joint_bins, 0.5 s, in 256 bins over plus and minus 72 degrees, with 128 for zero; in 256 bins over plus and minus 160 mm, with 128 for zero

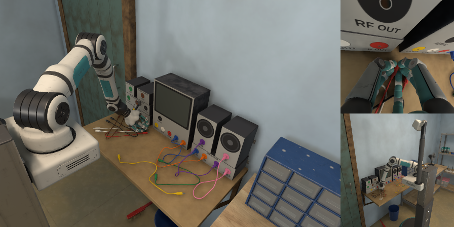R joints -35 69 92 89 -39 79, 630 204 21, 58 -37 -73, -70 -68 -21, 16, tips 0 -16 147, 15 -5 146, 10 13 147, -6 15 147, -14 -6 147. Torso joints 894. Base. Camera -96 -623 853, 63 55 -55, 69 -72 7

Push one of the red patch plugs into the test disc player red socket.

128 118 139 119 130 130 35 128 128 128 128 128 128 128 128 128 126 126 127 129 129 127 128 128 128 128
